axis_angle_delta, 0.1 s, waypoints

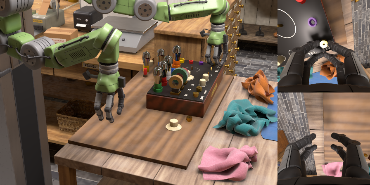R 473 -269 151, 0 0 -100, 0 100 0, 40, tips 18 -28 146, 18 28 146, -18 28 146, -18 -28 146. L 671 416 104, 6 -3 -100, 39 92 0, 15, tips 19 15 146, 18 -16 146, -18 -6 145, -18 5 145. Base. Camera 1027 -1399 821, -34 84 -43, 93 37 0

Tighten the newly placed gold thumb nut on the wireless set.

right position: 0.0 0.0 0.0; rotation: 0.67 -0.74 -0.03 0.1; gripper: 4.0; thumb: 0.0 0.0 0.0; index: 0.0 0.0 0.0; middle: 0.0 0.0 0.0; ring: 0.0 0.0 0.0
left position: -0.6 -0.8 0.1; rotation: 0.00 0.00 -1.00 28.0; gripper: 0.0; thumb: 0.0 -1.5 -0.7; index: 0.0 2.1 -0.9; middle: 0.0 1.9 -1.0; ring: 0.0 -1.9 -1.0
base: 0.0 0.0 0.0
